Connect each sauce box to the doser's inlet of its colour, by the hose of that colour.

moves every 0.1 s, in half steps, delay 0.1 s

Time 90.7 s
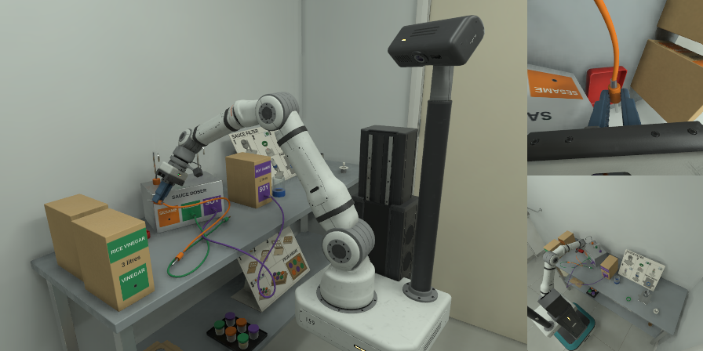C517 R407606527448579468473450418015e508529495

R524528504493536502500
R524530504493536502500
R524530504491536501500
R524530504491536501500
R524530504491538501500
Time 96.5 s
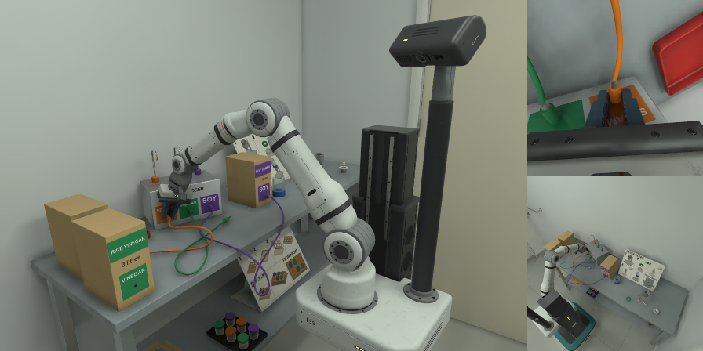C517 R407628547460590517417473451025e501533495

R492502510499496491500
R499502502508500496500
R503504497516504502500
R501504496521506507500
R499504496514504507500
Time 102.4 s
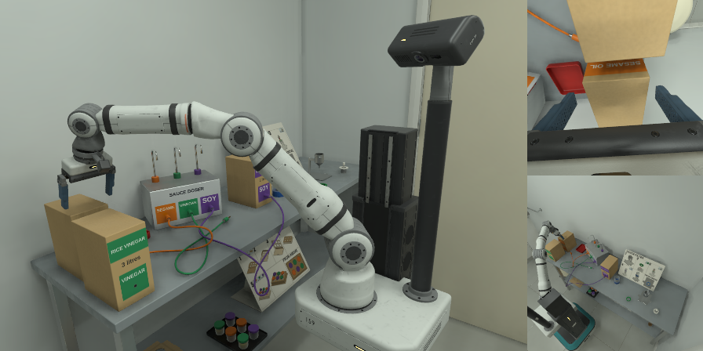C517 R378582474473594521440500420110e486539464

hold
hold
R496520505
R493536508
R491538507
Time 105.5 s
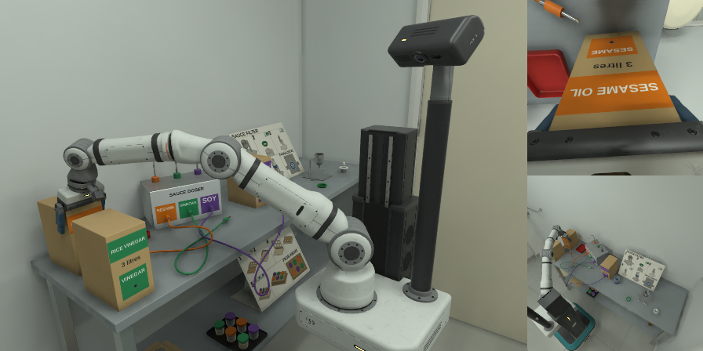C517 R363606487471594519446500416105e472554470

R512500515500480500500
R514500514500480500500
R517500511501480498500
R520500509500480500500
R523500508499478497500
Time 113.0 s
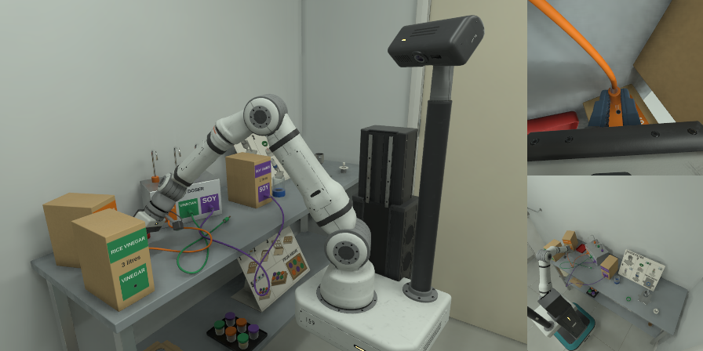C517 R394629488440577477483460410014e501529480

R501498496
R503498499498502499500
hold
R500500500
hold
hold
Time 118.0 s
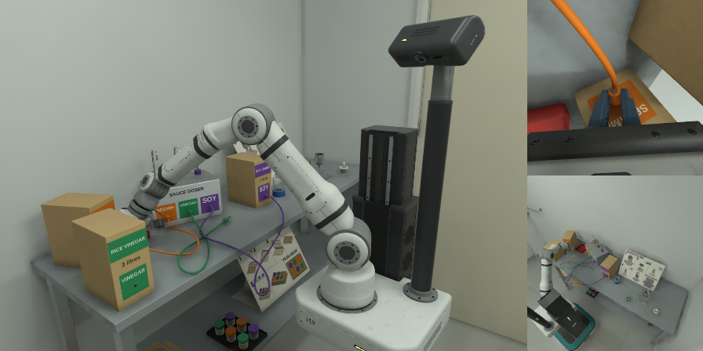C517 R381628489442578477478458412014e492535481

R496500501
R500500500
R503500499
R504500499
hold
hold
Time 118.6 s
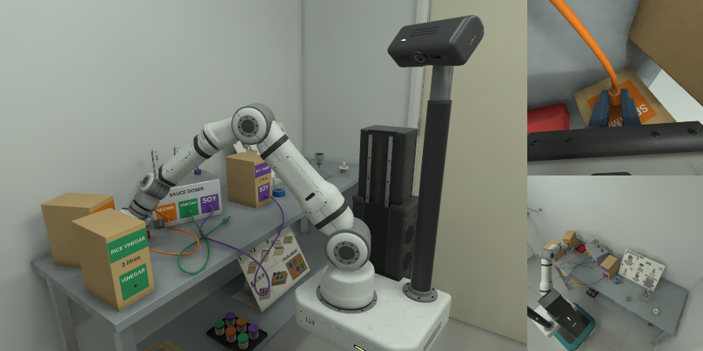C517 R381628489441578478478458412014e493535481

R500500500
R497500501
hold
R500500500500500500520
hold
hold
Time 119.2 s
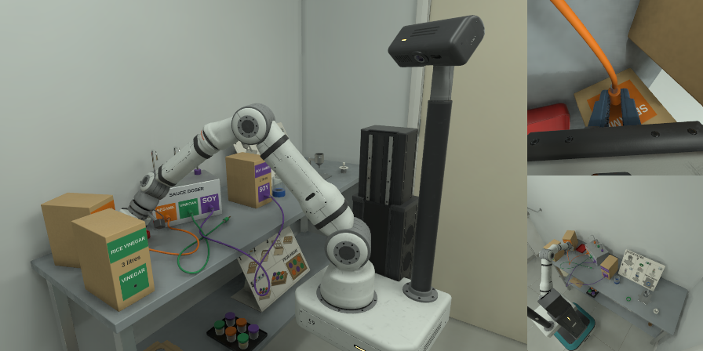C517 R381628489441578477478458412014e493535481

hold
hold
hold
R504496501
R516478508
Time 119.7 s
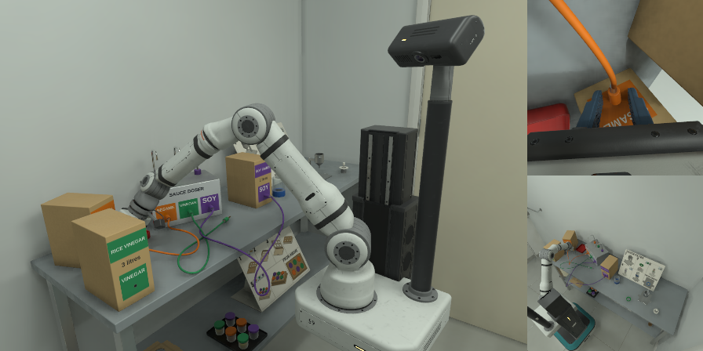C517 R381628489441578477478458412034e493535481

R534456517501502498500
R551444523506508496500
R558446527513516494500
R558458529516524491500
R556470528519528490500
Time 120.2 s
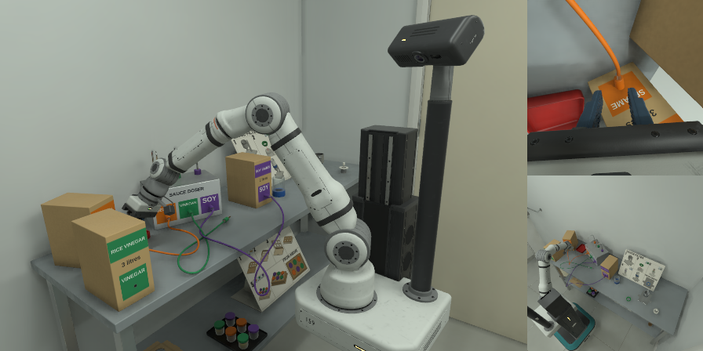C517 R391618494442580485472463412034e504527479

R552476527521530488500
R552476527521532488500
R554476528521532488500
R555476530521532488500
R557480535519532490500
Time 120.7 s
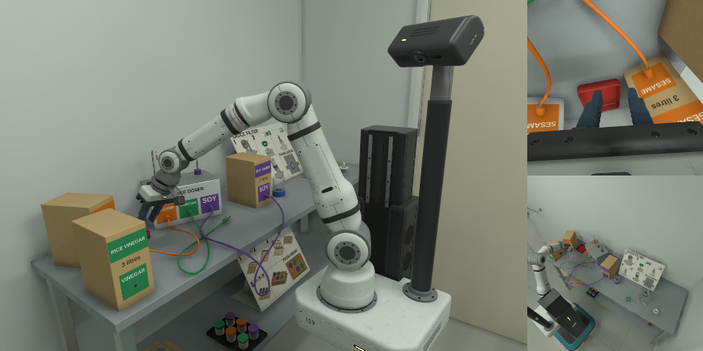C517 R406610502450585515445482418034e517520473

R560484541516534491500
R563492548514536490500
R564500553512536491500
R566508560508538494500
R566514564505538498500
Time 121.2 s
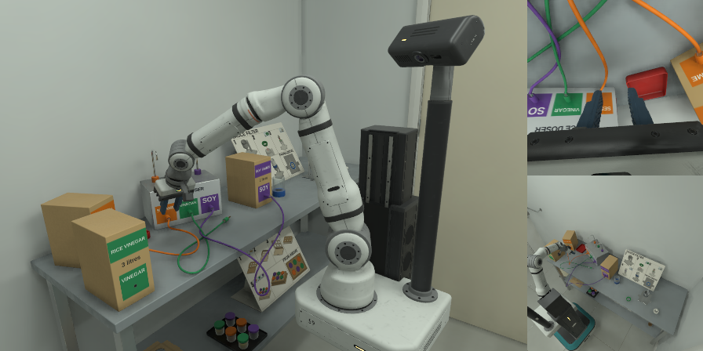C517 R423607513466585540421498438034e524518471

R567518567503538499500
R569522569501538498500
R568522571501538498500
R568524571503538499500
R567524569502538501500
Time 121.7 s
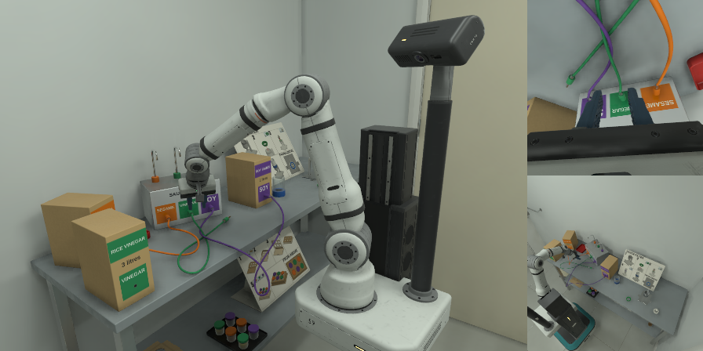C517 R441612532484584551405500470034e526517474

R564522565502536501500
R554518556500530500500
R543514541501524498500
R524506521503514499500
hold
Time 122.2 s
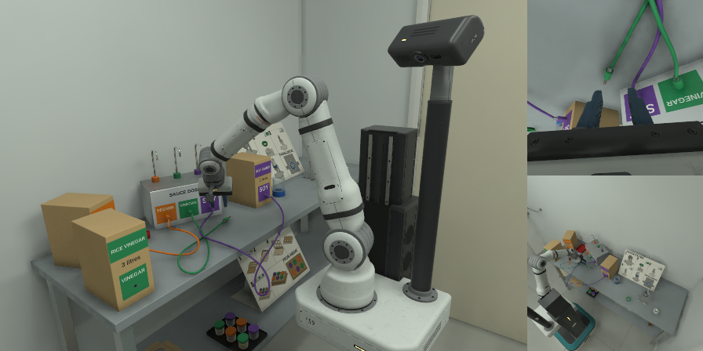C517 R457618548500584554400500500034e525518479

R500498500500500500500
R498500499
hold
hold
hold
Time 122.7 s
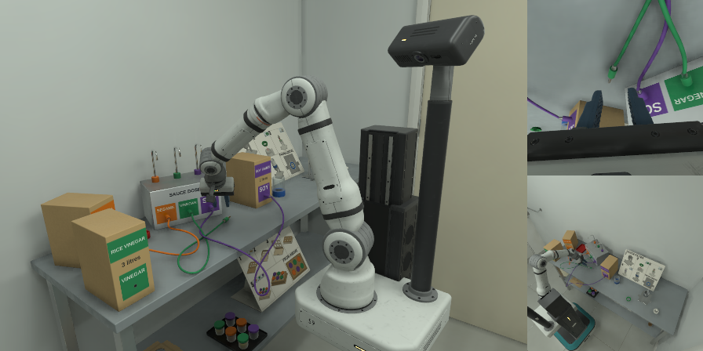C517 R457618549501584554400500502034e525519479

R517494517500490500500
R539490533500478500500
R558486546498470499500
R562486552498464499500
R565486557500462500500
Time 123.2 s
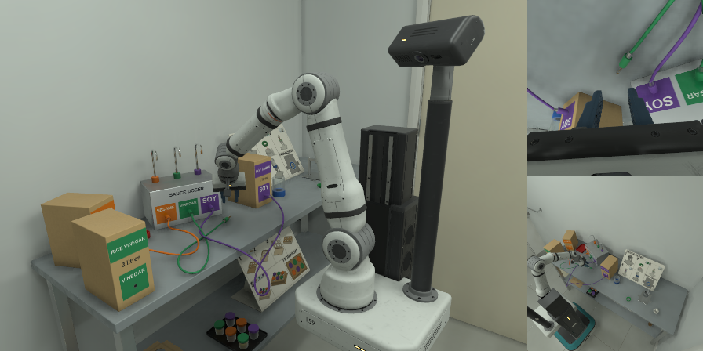C517 R466616556492584553401500484034e532517478

R565486555500464500500
R553490547500470500500
R542496538500476500500
R535498534501480498500
R535498534501480498500
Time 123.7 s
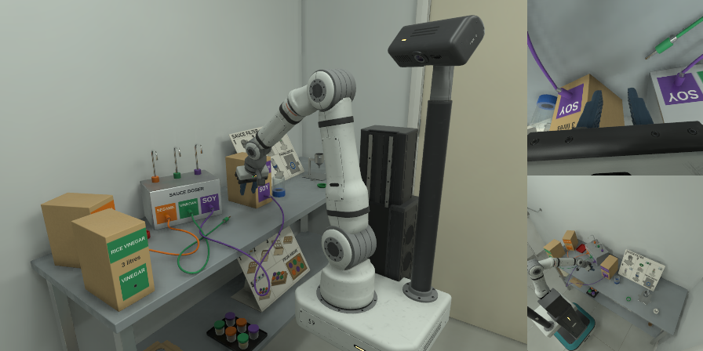C517 R481613569476584548410499457034e542515478

R535500534501480498500
R534502536500480500500
R531504537500480500500
R533504537500482500500
R534506536501482498500
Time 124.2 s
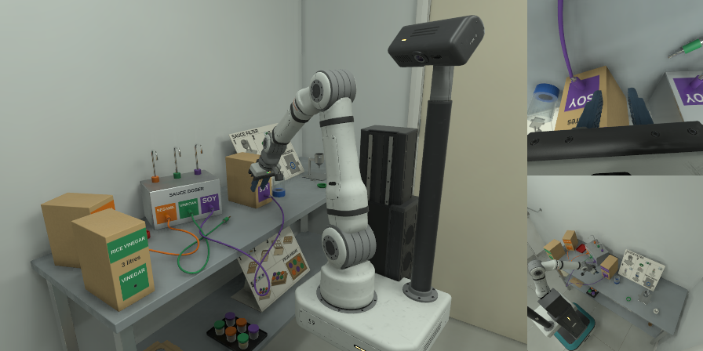C517 R490614579468585543419500441034e543516482

R533506537501480498500
R533506537500480500500
R535508538500482500500
R536508541500480500500
R535508540500480500500
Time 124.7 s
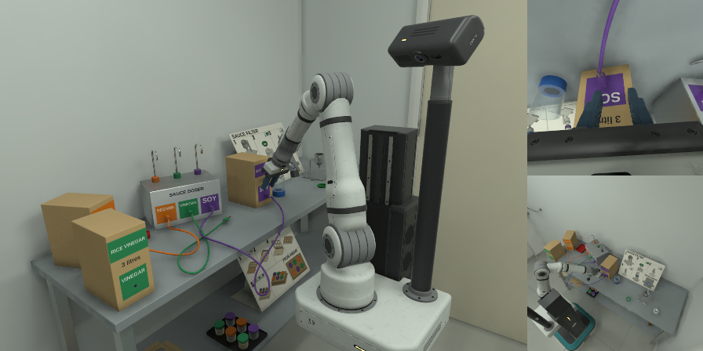C517 R499616589462585537431500428034e544518491

R523506525500488500500
R508502507
R500500500503500499500
hold
R498500499500500500500
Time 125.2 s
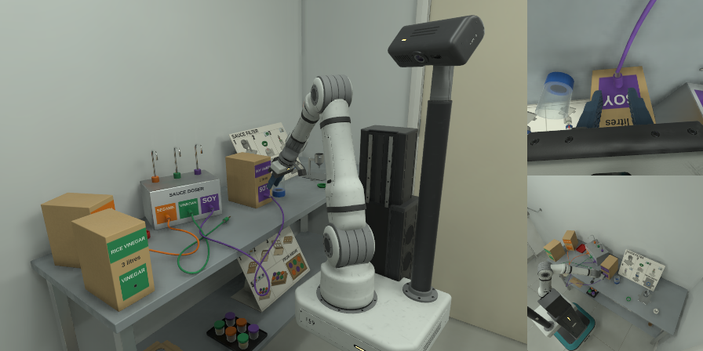C517 R503617594459585534436500423034e545519497

R498502499
R490516503
R482532508
R479540512
R479540512
R481534510
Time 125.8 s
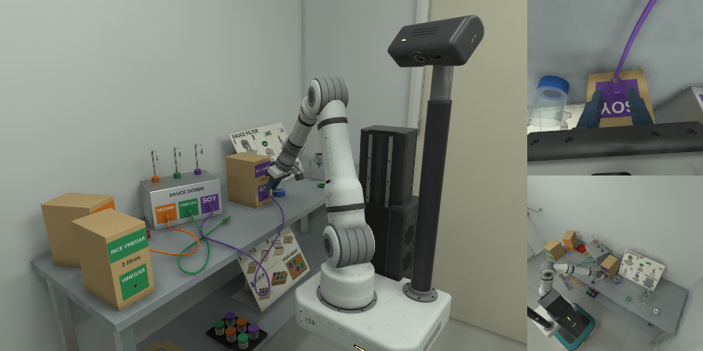C517 R500623595459585534437500423034e543521501

R486526510
R494514506
hold
hold
R501498498500498500466
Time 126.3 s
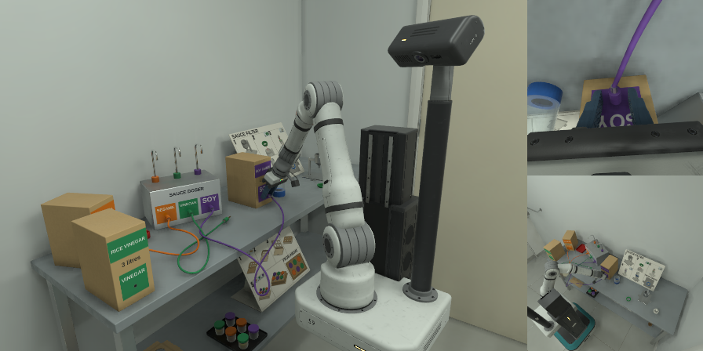C517 R497628597459585534436500423034e541523506

hold
R500500500500500500500
hold
R500500500
hold
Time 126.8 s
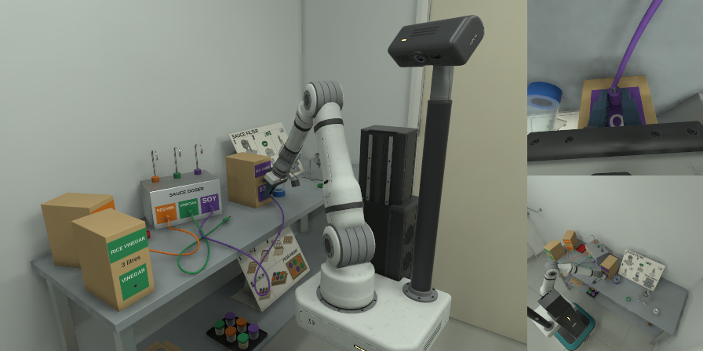C517 R497628597459585534437500422015e541523506

hold
R497500501
R494500504
R491500507
R488500510
R488500509
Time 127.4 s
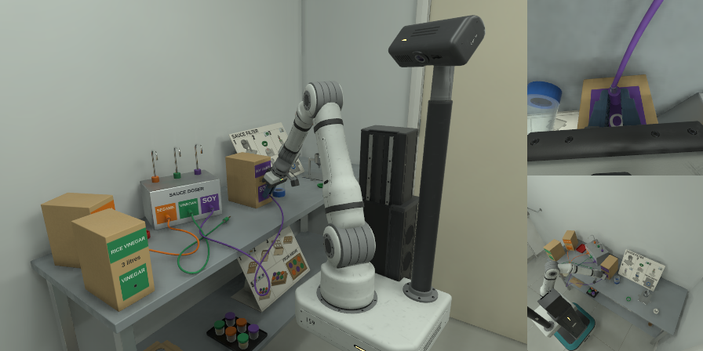C517 R496628598459585533437500422014e541524506

hold
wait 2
R496500505502500501515
R499500502502500501507
R501500498
R503500497
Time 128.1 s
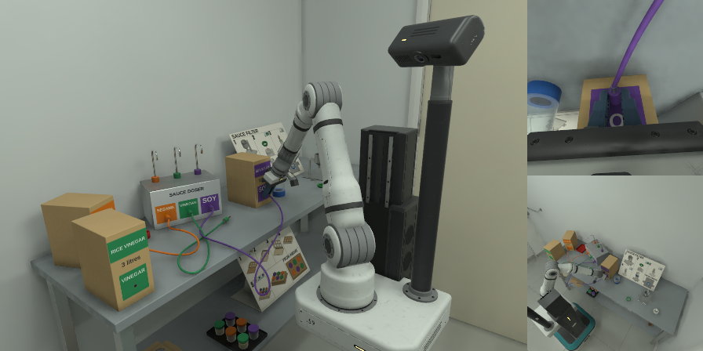C517 R496628598459585533437500423020e541524506

hold
hold
hold
R501500498500500500479
hold
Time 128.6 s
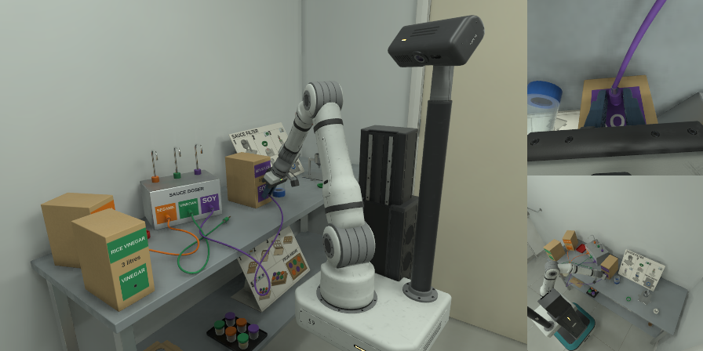C517 R497628598459585534437500423021e541523506

hold
hold
R497500501
R494500506
R491500507
R491500507
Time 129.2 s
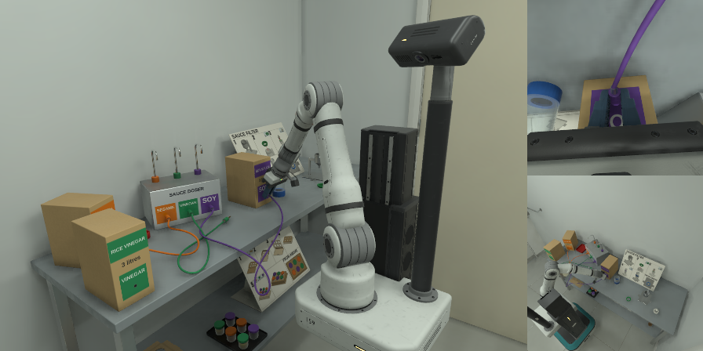C517 R496628598459585533437500423014e541524506

hold
hold
R494500504
R497500503
R500500500
R503500497
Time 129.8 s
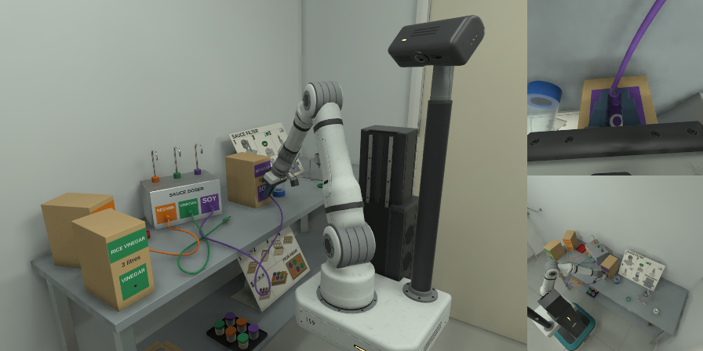C517 R496628598459585534437500423014e541524506

hold
hold
R501500498
R500498500498500499520
hold
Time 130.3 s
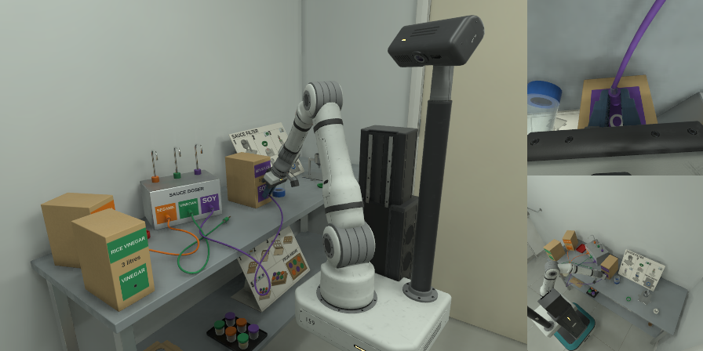C517 R496628598459585534437500423014e541523506

hold
R500500500
hold
hold
R501496498
R510474491
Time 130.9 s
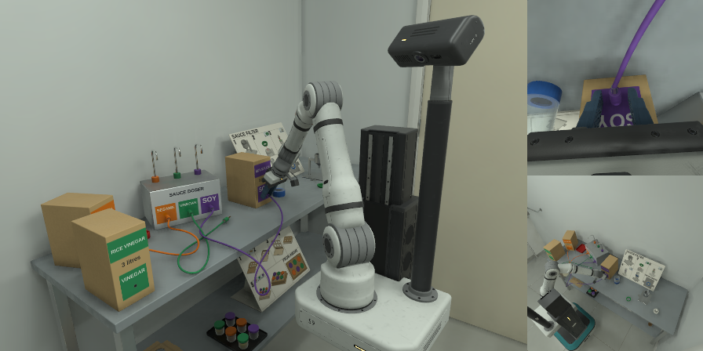C517 R496628598459585533437500423034e541524506

R516450478
R498442457502506501500
R468450440500514500500
R442466430500518500500
R429480430500518500500
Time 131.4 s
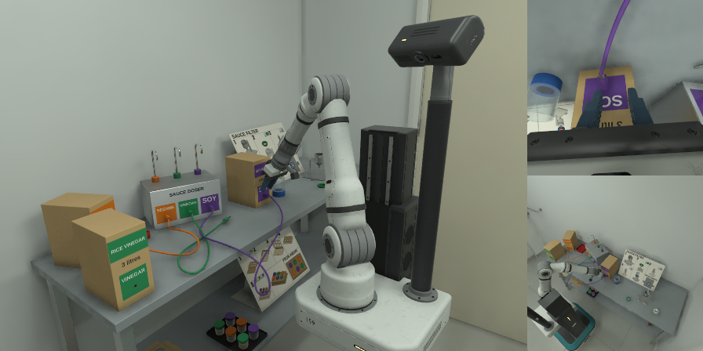C517 R495617589461585536433500426034e543518493

R435492443500516500500
R448496460500512500500
R456498467497510501500
R456498469497510501500
R453500470500512500500
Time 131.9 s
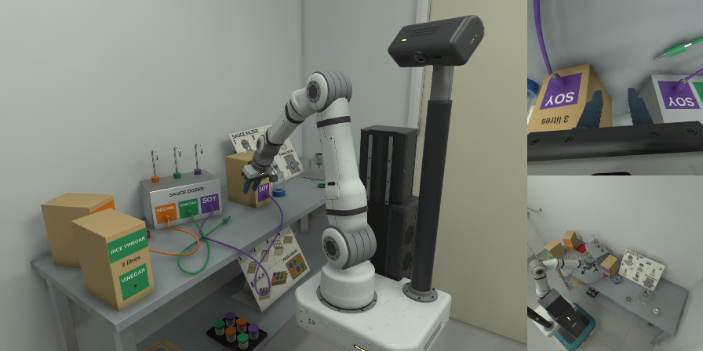C517 R480615575466585541423500436034e541516483

R453502472500512500500
R453502472500512500500
R448502473500512500500
R431508467499516502500
R416512461499518502500
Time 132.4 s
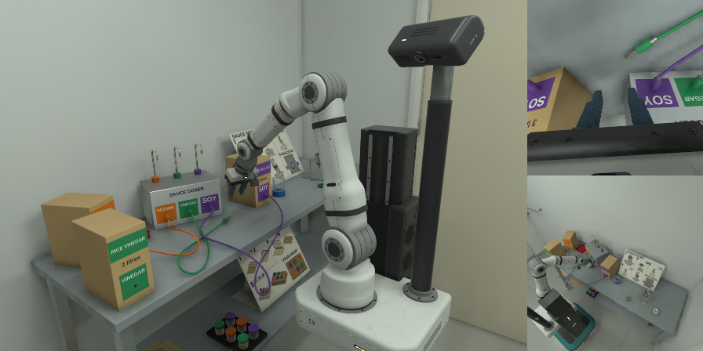C517 R467615567471585545417501445034e536517482

R419508465500518500500
R440506472500514500500
R469504485499508502500
hold
R500500500
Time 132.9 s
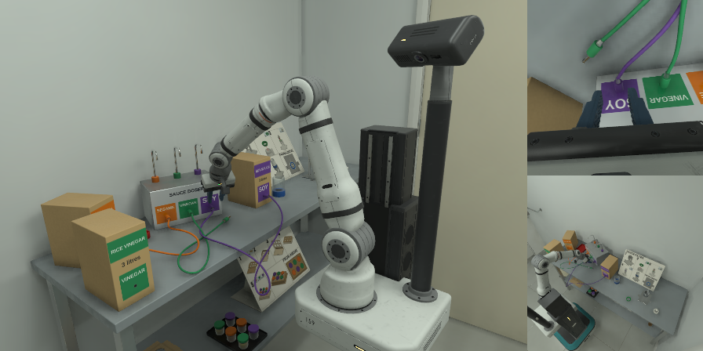C517 R450617559477585548410500456034e527519484

hold
R497502501
R493516514500494500500
R484530528500490500500
R479538535500490500500
